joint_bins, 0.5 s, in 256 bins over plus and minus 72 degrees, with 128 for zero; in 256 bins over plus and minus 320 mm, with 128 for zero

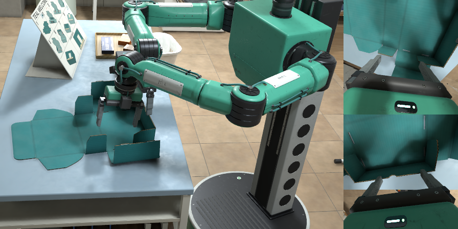R joints 88 24 -86 100 -91 94 -95, 553 -44 86, 0 0 -100, -15 -99 0, 110. L joints 93 22 -89 78 85 -86 -42, 705 78 114, 17 -3 -99, -98 14 -17, 110. Torso joints 580. Camera 1211 1299 993, -42 -73 -54, -89 45 8

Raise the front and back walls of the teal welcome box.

128 128 128 128 128 128 128 255 120 121 123 112 121 142 121 255 129
